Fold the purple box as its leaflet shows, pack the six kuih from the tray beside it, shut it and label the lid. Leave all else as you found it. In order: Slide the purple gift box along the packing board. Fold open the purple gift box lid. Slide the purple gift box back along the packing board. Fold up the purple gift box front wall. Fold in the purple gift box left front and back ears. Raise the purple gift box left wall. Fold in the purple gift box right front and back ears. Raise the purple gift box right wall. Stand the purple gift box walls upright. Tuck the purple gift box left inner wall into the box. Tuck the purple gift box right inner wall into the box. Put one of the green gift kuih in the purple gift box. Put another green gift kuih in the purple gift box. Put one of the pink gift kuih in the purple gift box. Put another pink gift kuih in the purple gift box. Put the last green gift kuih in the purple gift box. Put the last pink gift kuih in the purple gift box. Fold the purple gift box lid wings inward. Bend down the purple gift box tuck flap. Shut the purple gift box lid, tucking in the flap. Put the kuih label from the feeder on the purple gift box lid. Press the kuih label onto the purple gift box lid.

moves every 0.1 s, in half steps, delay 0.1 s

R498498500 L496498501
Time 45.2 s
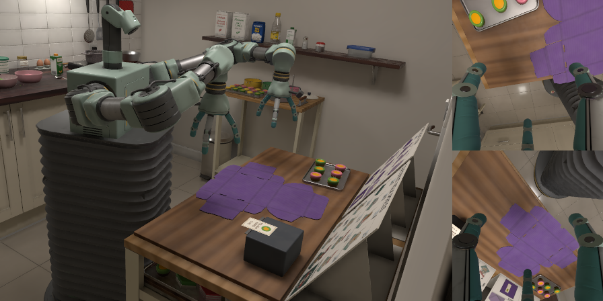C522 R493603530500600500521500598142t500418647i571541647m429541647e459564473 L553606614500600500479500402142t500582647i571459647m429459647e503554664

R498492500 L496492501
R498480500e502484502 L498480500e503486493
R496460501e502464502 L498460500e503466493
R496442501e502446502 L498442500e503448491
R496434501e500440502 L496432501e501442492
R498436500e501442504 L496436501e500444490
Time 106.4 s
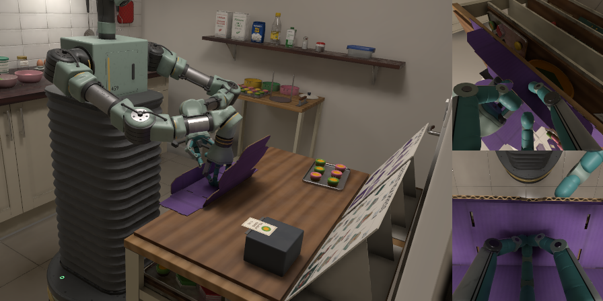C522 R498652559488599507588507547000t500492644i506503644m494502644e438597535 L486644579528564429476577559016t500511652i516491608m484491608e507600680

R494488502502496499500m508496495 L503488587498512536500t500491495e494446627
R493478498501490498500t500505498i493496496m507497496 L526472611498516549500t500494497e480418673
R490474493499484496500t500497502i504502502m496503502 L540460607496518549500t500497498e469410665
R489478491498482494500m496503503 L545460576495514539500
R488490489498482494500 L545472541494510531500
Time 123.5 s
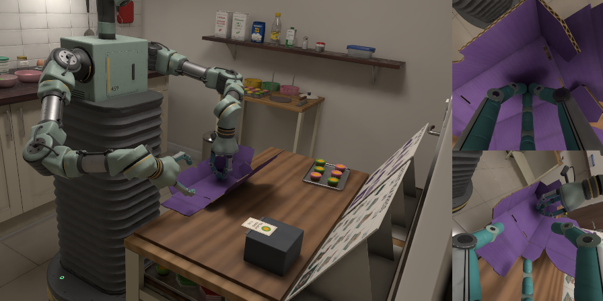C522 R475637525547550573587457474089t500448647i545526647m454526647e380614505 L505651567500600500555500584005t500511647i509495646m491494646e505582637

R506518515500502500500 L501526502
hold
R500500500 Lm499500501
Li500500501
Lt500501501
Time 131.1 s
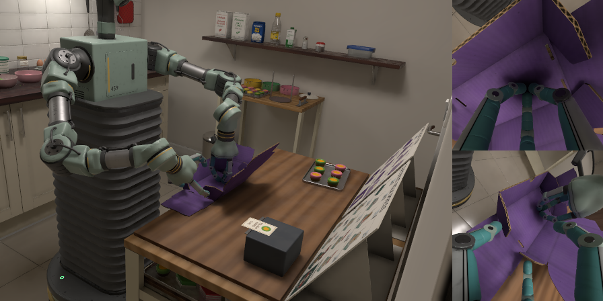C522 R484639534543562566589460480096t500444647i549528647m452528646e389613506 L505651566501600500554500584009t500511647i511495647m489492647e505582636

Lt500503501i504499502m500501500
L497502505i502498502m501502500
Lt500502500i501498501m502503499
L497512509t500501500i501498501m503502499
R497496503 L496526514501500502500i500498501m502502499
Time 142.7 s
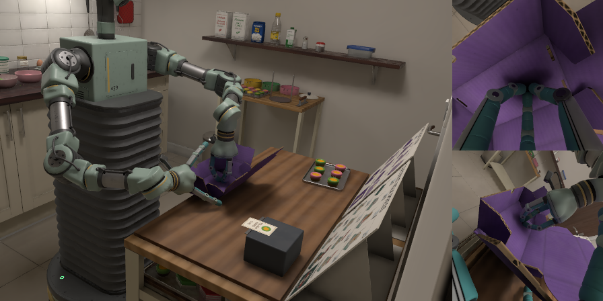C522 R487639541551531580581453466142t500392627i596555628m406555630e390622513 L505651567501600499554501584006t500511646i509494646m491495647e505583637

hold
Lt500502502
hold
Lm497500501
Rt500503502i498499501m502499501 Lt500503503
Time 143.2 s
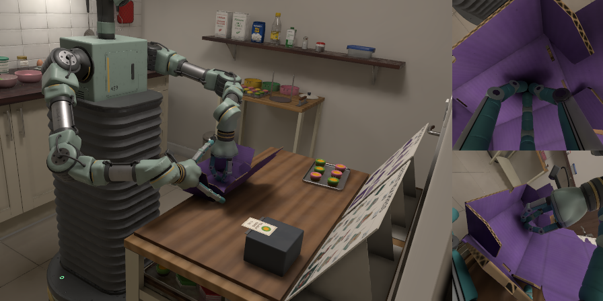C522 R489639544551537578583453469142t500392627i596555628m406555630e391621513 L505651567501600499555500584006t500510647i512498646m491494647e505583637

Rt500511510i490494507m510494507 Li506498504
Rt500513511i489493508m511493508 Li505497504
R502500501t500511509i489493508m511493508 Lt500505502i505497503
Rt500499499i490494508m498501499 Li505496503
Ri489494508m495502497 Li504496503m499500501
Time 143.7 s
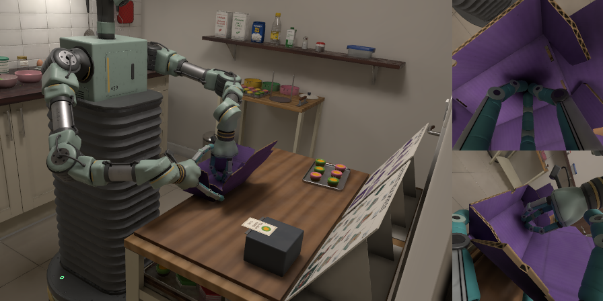C522 R489639544551537578583453469142t500403637i582547639m415549637e391621513 L505651567501600499555500584007t500510647i512499647m489495647e505583637

Rt500501500m501499501 Lt500505502
Rt500508505i495498502m512493507 Li504494504m500500501
Rt500509505i498499500
Lt500505502i503493503
Rt500509505i496497502m508495505 Lm500499500
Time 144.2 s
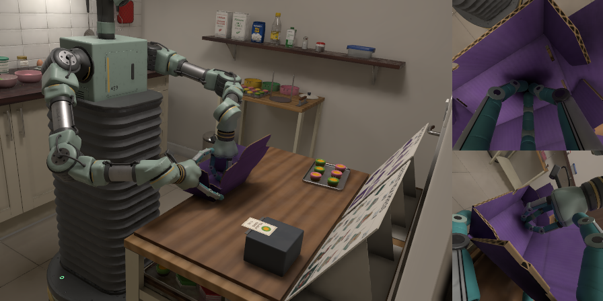C522 R489639544551537578583453469142t500407639i574543643m420546639e391621513 L505651567501600499555501584007t500511647i512499647m489496647e505583637

R501494504t500509505i494497503m508494505 Li503492503
R501490502502500499500t500509505i493496504m509494506 Li502491503m501498500
R499486502504500499500t500510505i492495504m511493507
R498482501506500498500t500510505i492495504m513492507 Li501490504
R498480501505500496500t500511505i491495503m515492507
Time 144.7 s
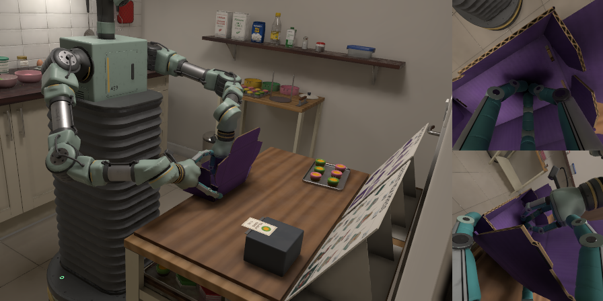C522 R488638543551536578582453468142t500414644i564537648m424543643e390621512 L505651567501600499555500584007t500510646i512499646m489495646e505583637

R498478501505500496500t500512505i491495503m517491507 Li500489504m502498501
R498476499505500496500t500513505i490495503m518490507
R498478499505500496500t500516505i489493502m521487507 Li500488504
R498480499t500515504 Li500487504
R498482499503500497500t500510503i501500499m513491505 Lt500506503i500486504
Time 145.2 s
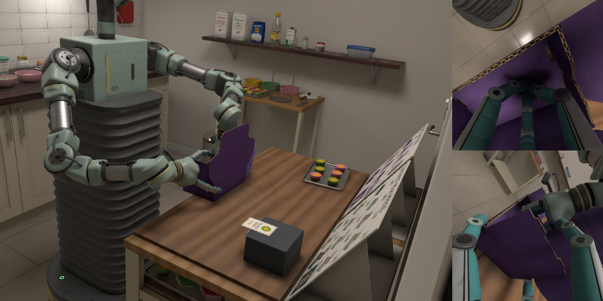C522 R488635543552532579581452466128t500421647i550528652m430541646e389621512 L505651567500600499555501584005t500510646i511498646m492494646e505583637

R499484498502500499500t500506502i508505498m509492504 Lt500506502i499486503
Rt500504501i511507497m506493503 Li500486503m499499501
Rt500503501i510506497m505494502 Li501487503m498499501
Ri508505498m504496502
Rt500503501i506503499m503496502 Lt500505503i504490504
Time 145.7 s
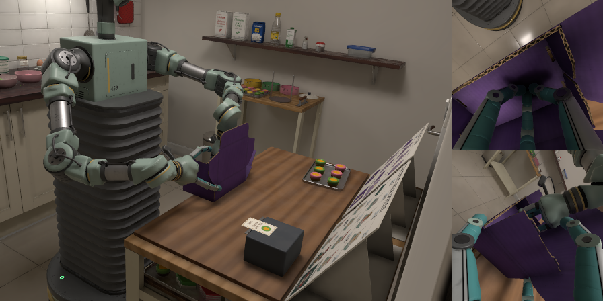C522 R488633543552530580581452466140t500419646i562536649m429541646e389621511 L505651567500600499555500584005t500511646i506490646m492495646e505583637

Ri504502499m503497502 Li504491504m497498502
Rt500503501 Li506493504
Rt500502501i502501499 L498526507t500507503i509495504m495497502
Ri502501499m504498502 L498490507t500517503i519492504m486493502
L498440507t500528502i529488503m476487501
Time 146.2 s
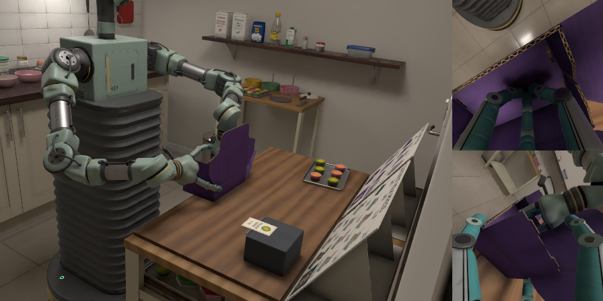C522 R488633542552531580581452466142t500419646i566538648m428541646e389621511 L505651567500600499555500584011t500513646i505485646m490494646e505583637

L501388512499500502500t500530501i533487502m474486500
L506350515493500504500t500510499i516500499m490495499
Rm502497501 L516358541479500514500t500496499i501507498m500500499
L532380566462500526500t500492499i494509498m505503500
L551416595446500537500t500494499i494506499
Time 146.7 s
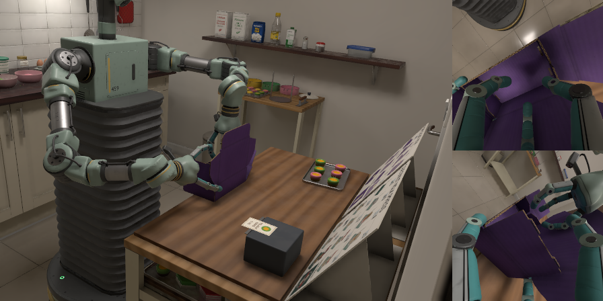C522 R488633542552531580581453466142t500418646i567538647m429542646e388621511 L506628570496600493554508584053t500534647i531481647m471483647e509569643

L564446612439500539500
L570470623439500541500i498501500
L570482625439500539500
L566508616440500538500
L562544603440500537500
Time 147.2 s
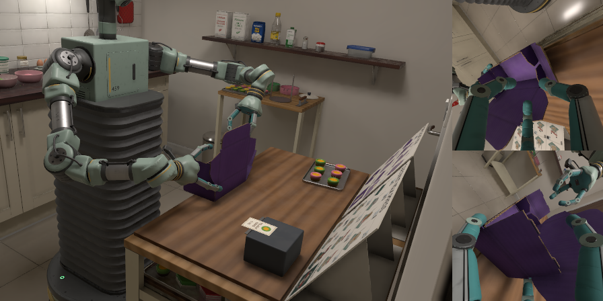C522 R488633543552531580581453466142t500418646i567538647m429542646e388621511 L520618594468582452544558569044t500530647i526485647m474485647e512579683

L550586579440500538500
L539614553438500537500
L512618511452500529500e462624463
R498498501 L483606470470500517500e466612441
L463560444491502505500e478574446
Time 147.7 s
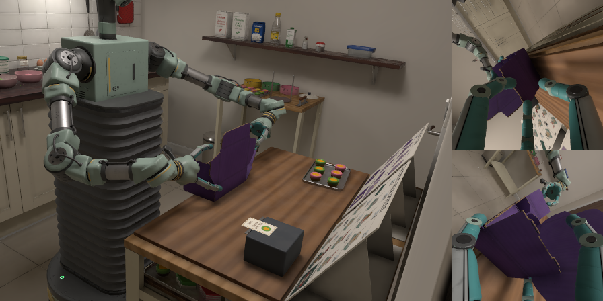C522 R488633543552531580581453466142t500419646i567538647m429542646e388621511 L529637606451544425524590537044t500530647i526485647m474485647e503601696

L457514440505500496500
L460478441510500491500
L458472443512500492500
L458482442510500493500
L457490440509500495500
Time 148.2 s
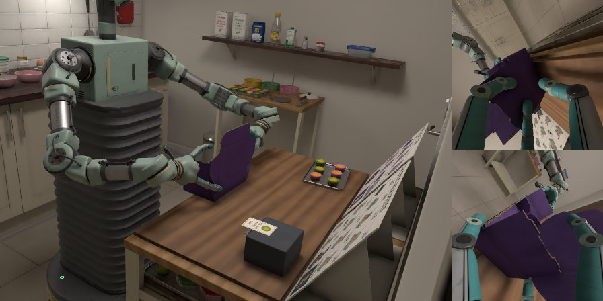C522 R488633543552531580581453466142t500419646i567538647m429542646e388621511 L520639593452547426526588539044t500530647i526485647m474485647e501610689

L457492440512500492500
L460490443516500489500
L468488455524500482500
L474494468531500478500m500498500
L481498478537500477500m499497501
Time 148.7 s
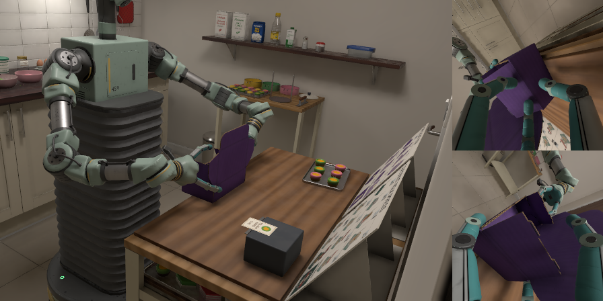C522 R488633542552532579581453466142t500418646i567538647m427543645e388621511 L513638582456559433533580550042t500530647i526487646m475488646e503608683

L484504482541500475500i501496501m498496501
L485508484541500475500m498495501
L485510484542500473500i501495502m498495502
L488512489542500473500
L491510492542500473500i502499501m498499501
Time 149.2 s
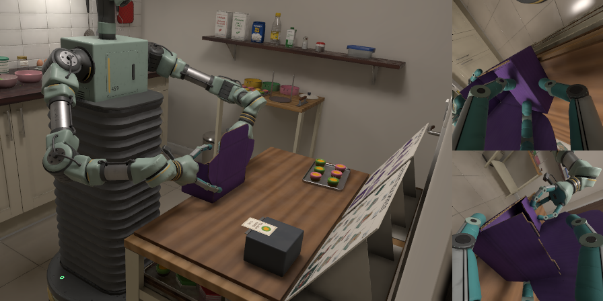C522 R488633542552532579581453466142t500418646i567538647m426543645e388620511 L511639579470583454545555570045t500530647i525483646m474483647e508597675

L492510494541500475500
L492508494539500476500m499501500
L494512493537500477500i502502500
L494516495537500477500m500502500
L498522499533500478500i501503500m500503500
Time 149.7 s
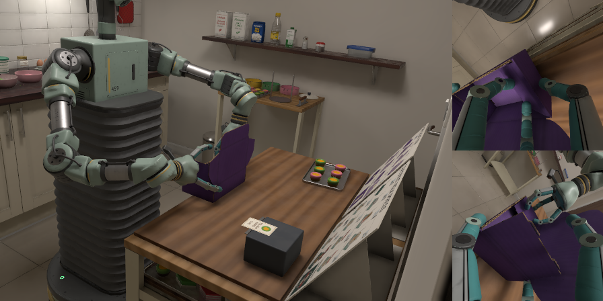C522 R488633542552531580581453466142t500418646i567538647m427543645e388621511 L510642577488598482553521582047t500530647i527482647m473482647e510586658

L498528501530500481500
L499532502523500485500i500503501m501503500
L499534502517500489500
L499526504i500503500
L499514504505500496500
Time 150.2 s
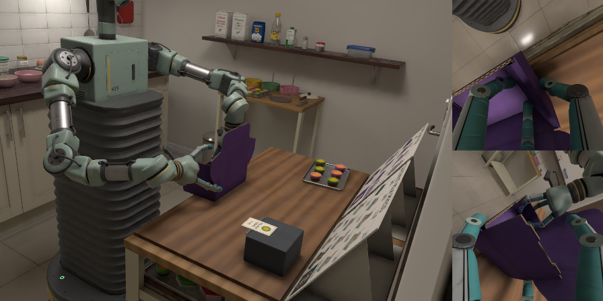C522 R488634542552531580581453466142t500418646i567538647m427543645e388621511 L510649578499600499554501584045t500531647i527485648m474485647e509585649

Li499502499
Lm500500499
hold
L498498501
Lm500499500
L499498502498500501500i494504500m505502501
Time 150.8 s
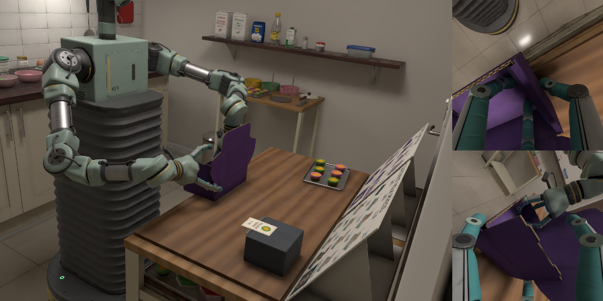C522 R488633543552531580581453466142t500418646i567538647m427543645e388621511 L510650578500600500554500584045t500531647i527485647m474486646e509585648

L501498510495498504500i489506500m510505501
L505498515493498504500i489506500m510506500
L507498517491498505500i488507499m512507499
L507498517489498505500t500497499i496503498m504503498
L506498515489500505500t500485495i485510490m515509490
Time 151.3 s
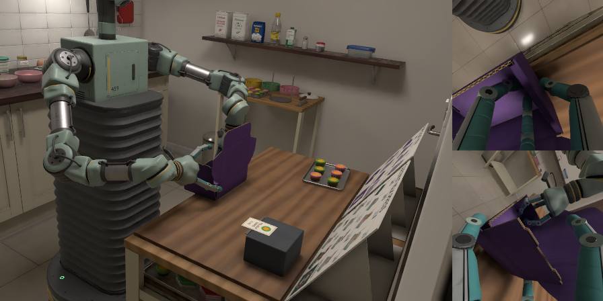C522 R488634542552531580581453466142t500418646i567538647m428542645e388621511 L511650579498600497554504584031t500531647i517489648m483490647e509586652

L506498515490500507500t500474489i475516480m525515480
L503498512t500470485i471518475m528518475
L503498510495500504500t500473486i479516480m521516481
L499498504500500500500t500473486i478516481m521516482
L498500501507500496500t500477488i479513483m520513484
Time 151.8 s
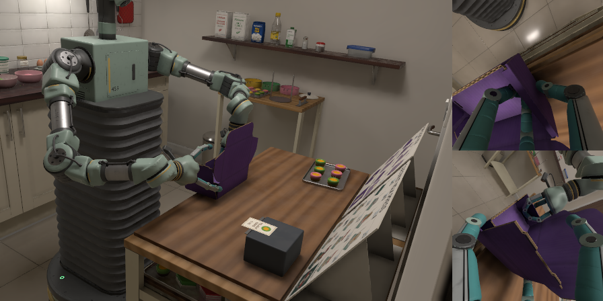C522 R488634543552531580581453466142t500418646i567538647m428542645e388621511 L512650581494599490553512584007t500522644i505496640m495496639e510588658

L495504497514500490500t500480490m520511485
L497506497519500486500i478511483m521511484
L497508497523500485500t500479489
L497510497523500487500t500478488m521511483
L498512499519500488500i477512482m522512483
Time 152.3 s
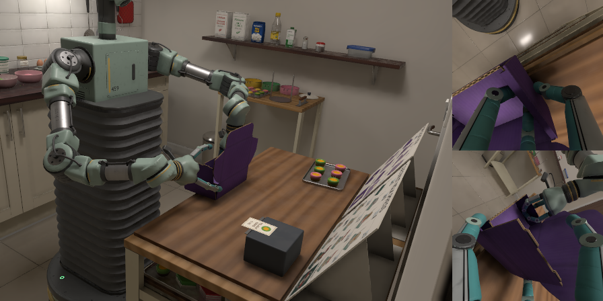C522 R488633542552531580581453466142t500418646i567538647m428542645e388621511 L512651581500600500554500584003t500519644i505498640m496499639e509585652

L498512501514500492500
L496510501509500495500
L499510502
hold
hold
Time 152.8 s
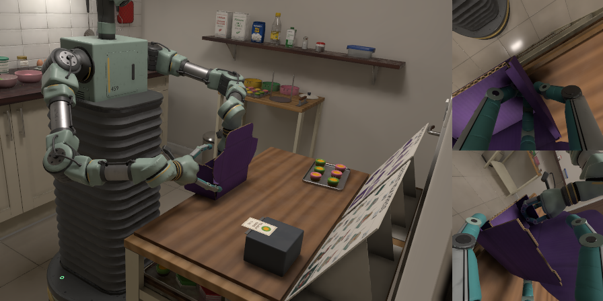C522 R488633542552531580581453466142t500418646i567538647m427542645e388621511 L512651581507599510553488584003t500519644i506499640m496499640e508583645

L498502507495500504500t500478488i478511483m520511484
L500494508488500508500t500487493i488505492m510505493
L501484512483500511500t500500501i507495502m492494503
L501470512484498511500t500508503i517489506m481489507
L498440509490500507500t500509503i517489505m482489506
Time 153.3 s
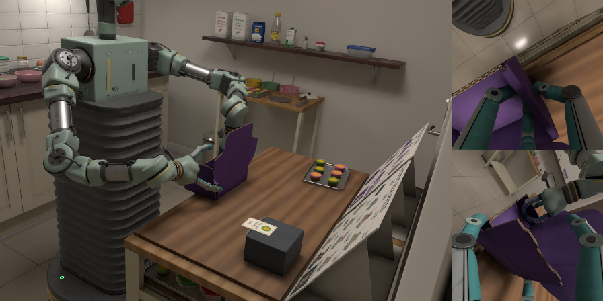C522 R488634542552531580581453466142t500418646i567538647m428542645e388621511 L512650582502600503553496584009t500519644i508496642m493496641e509584649

L500418506t500508502i513492504
L505418515498500501500t500503500
L508438529
L508466529t500499500
hold
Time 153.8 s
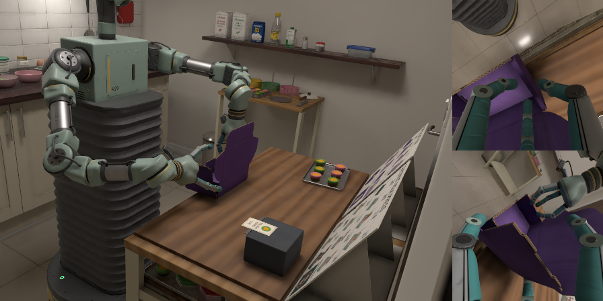C522 R488633542552531580581453466142t500418646i567538647m428542645e388621511 L513636585500600500553500585039t500528646i524486647m477486647e512576655

hold
hold
hold
hold
hold
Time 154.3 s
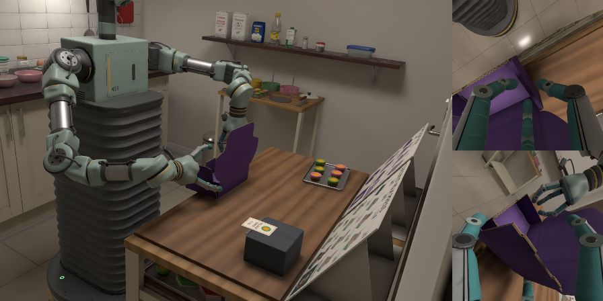C522 R488633543552531580581453466142t500418646i567538647m428542645e388621511 L514635586500600500553500585038t500527647i524486647m477486647e512574657

L499496504
hold
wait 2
L501506510500498500500
L503514518500496500500
L503520518
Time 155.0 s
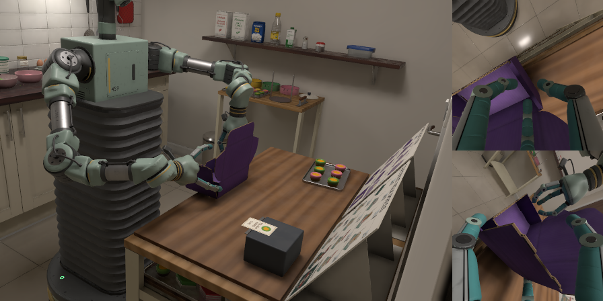C522 R488633543552531580581453466142t500418646i567538647m428542645e388621511 L514636587500600500553500585038t500527647i524486647m477486647e512574657

L501520512
L500524506i500501500
L500528506
Li500501501m500501501
hold
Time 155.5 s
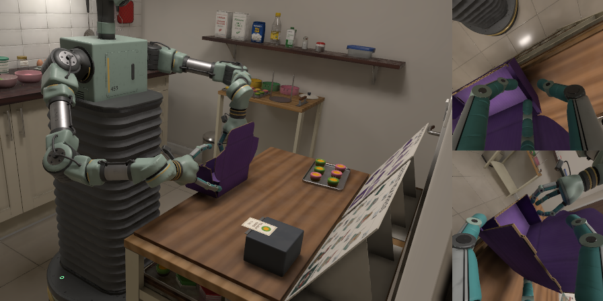C522 R487633542552531580581452466142t500419646i567538647m428542645e389621511 L514637588500600498551501586038t500527647i524487645m476487646e512576659

L500510508
L500498506i500500502
L494500495
L487510485m500501501
L485532484
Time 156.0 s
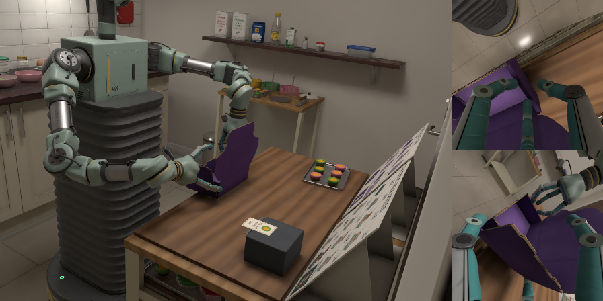C522 R488634543552531580581453466142t500419646i567538647m428542645e389621511 L514637587500600500551501586037t500527647i524489647m477488646e512575658

L489550491
L493554498i500496502m499495502
Li501494504m498494504
Li501490505m499490505
Li501488506m499487505
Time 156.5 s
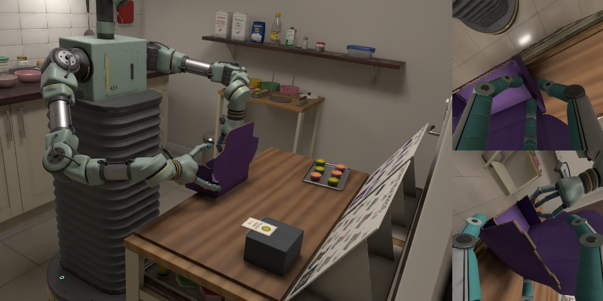C522 R487633543552531580581452466142t500419646i567538647m428541645e389621511 L513638585501600498551501586034t500527647i525497643m477496643e511577656

Li501486507m498485506
Li501484507m497484506
L496548507502500501500i501483507m496483506
L496550507i501482507m496482506
R502500501 Lt500498500i498482506m498485506
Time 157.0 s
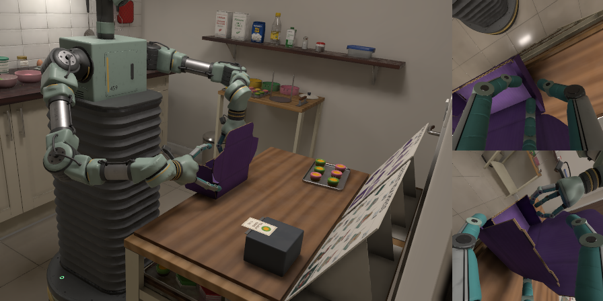C522 R487633543552531580581452466142t500419646i567538647m428541646e389621512 L513638585500600499551501586034t500527647i525495644m478494644e511577656

Rt500501500m501499501 L495550506502502501500t500489500i491493504m507496504
R502500499t500499500m499500500 L497550503502506501500t500488500i489497503m509499503
R494500487t500498500i502501500m499501500 Lt500487500i488497502m511500502
R483500472t500497499i503502500m498501499 Lt500494500i486496502m512498502
R471500450t500496498i504502499m497502498 L499552511502502501500t500496500i486495502m507494502
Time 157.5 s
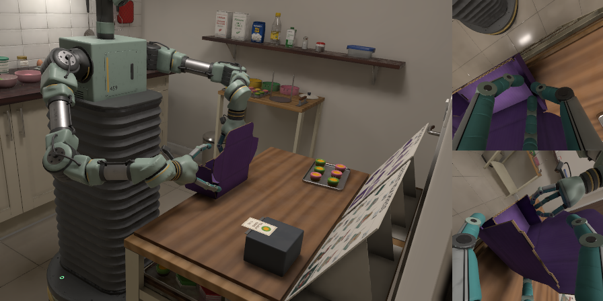C522 R486633541552531580581452466142t500416646i569540647m427542645e388620511 L513638584500600498553501585015t500513647i519499644m485499644e511577655

R458500437t500492495i509505495m493504495 Lt500500499i490496502m504495502
R451500425t500488492i513508491m490506492 Lt500501500i497495503m501496503
R448500422500498500500 Li500496504
R462500440i507504494 Lt500494498i498499500m503500500
R480498468 Lt500485492i486505491m514506491
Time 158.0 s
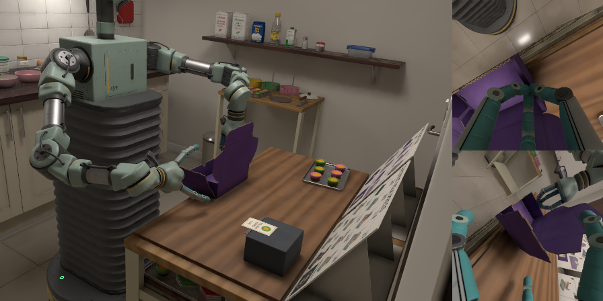C522 R476633526552531580581452466142t500403637i582547639m416548637e381617506 L513638584501600498554501584000t500511645i507499642m493498642e511577655

Lt500477486i477511482m523511482
R502498501
Lt500478486i477512482m523513481
Li476512481m524513481
hold
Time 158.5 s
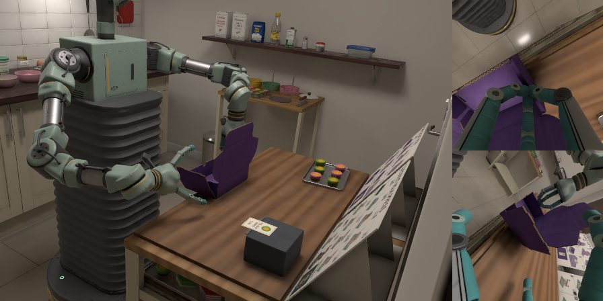C522 R475633525551531580581452466142t500403637i583548637m416548637e381616506 L513639585501600498554501584000t500507643i505498640m495498641e511577656

hold
R504502501
hold
hold
hold
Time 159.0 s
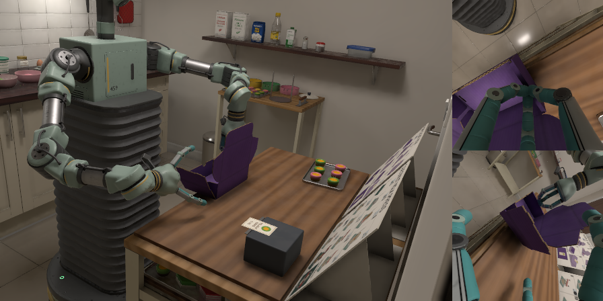C522 R475634525551531580581452466142t500403637i583548637m416548637e381616506 L513639584501600498554500584000t500507643i505498640m495498641e511577656

R499500498493496492500t500503502m501499501
R496504495487492483500t500511507i493496506m509495507
R495506491481488477500t500513508i491495507m510494508
R495508491480488475500t500511507i491495507m510494508
R495506491478488473500t500508504i490495506m511494505
R494508493479488473500t500506502i491495504m512493503
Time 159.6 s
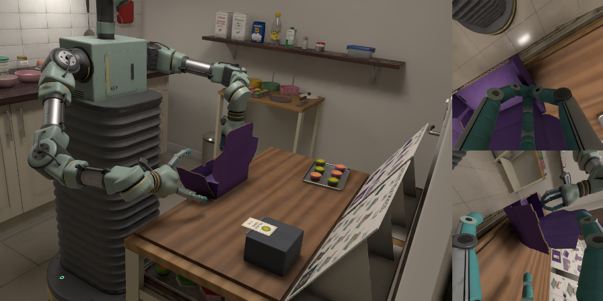C522 R474635523550532580575438477142t500416646i575543644m426543645e381617506 L513639584501600498554500584000t500507643i505498640m495498641e511577656

R494508493478488475500t500506500i491495502m511494501
R494508493480488475500t500505500i489493501m510494500
R495506491480488475500t500505500i490494500m509495500
R495508491480488475500t500509500i491495500m509495500
R496508493480488475500t500509500i491495500m510495500
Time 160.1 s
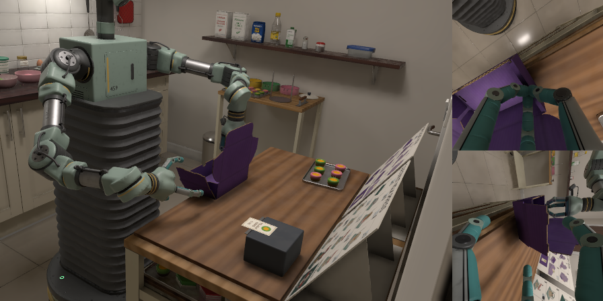C522 R472637521550535579564423493125t500425647i560535647m442534647e381618507 L513639584502600498554500584000t500507643i505498640m495498641e511577656

R496508495478488475500t500509500i491495500m510495500
R499510498480488475500t500508500i491495500m509495500
R502510501480488475500t500508500i491495500m510494500
R504512505480488475500t500508500i491495500m510494500
R507508508478488475500t500509500i490494500m510494500
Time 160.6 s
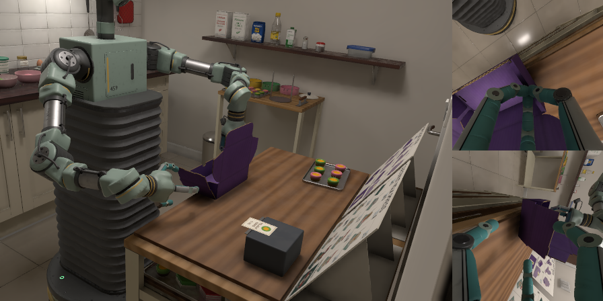C522 R472639520550537578546412513091t500441647i546527647m457525647e382620509 L513639584502600498554500584000t500507643i505498640m495498641e511577656

R508506512478488475500t500509500i490494500m510494500
R510504514480488475500t500509500i490494500m511494500
R511504517481488477500t500509500i489494500m506496500
R515504523484490480500t500512500i494496500m505497500
R523496537485492490500t500512500i495497500m503498500
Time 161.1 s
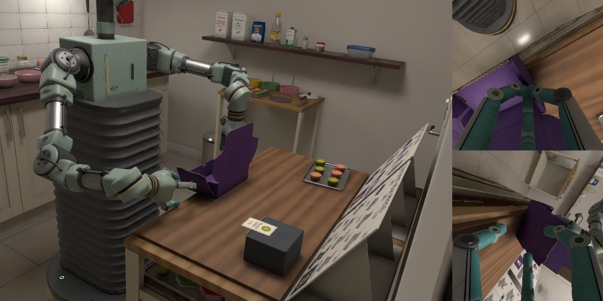C522 R473640522550540577528409529063t500453647i532519647m470517647e383623511 L513639584501600498554500584000t500507643i505498640m495498641e511577656

R533484547485496500500t500513500i496498500
R538480558485498506500t500504499i492496498m507496498
R541484561488500508500t500511496i483490493m516491493
R540492563490500507500t500502500i501500500m499500500e533508520
R541494563492502507500t500501501i505503502
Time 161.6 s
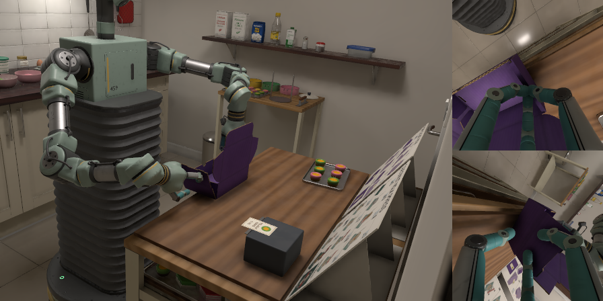C522 R480638533548548573526412541030t500471645i518510644m482510643e388624513 L513639585502600498554500584000t500507643i505498640m495498641e511577656

R538494560486502510500i509505503m491506504
R535492554481500512500i505503501m496503501
R526494540472500519500i504503501m497502501
R523500535467500522500i504506502
R518506524462500526500i505506503m497504502
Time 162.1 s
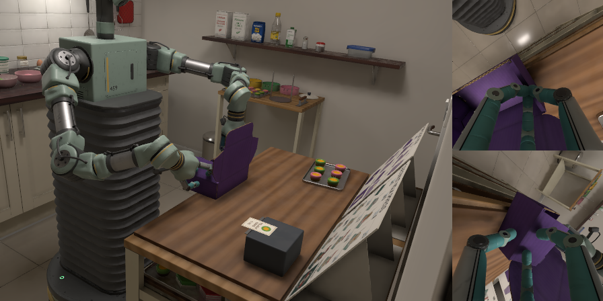C522 R486637543543562566534421552041t500470647i525513645m475513646e396620514 L513639584502600499554500584000t500507643i505498640m495498641e511577656

R511506517460500526500i504504502m497503501
R508506514460500526500m497502501
R508508514460500526500
R508510512460500526500i501500501
R508510512460500526500i500499500
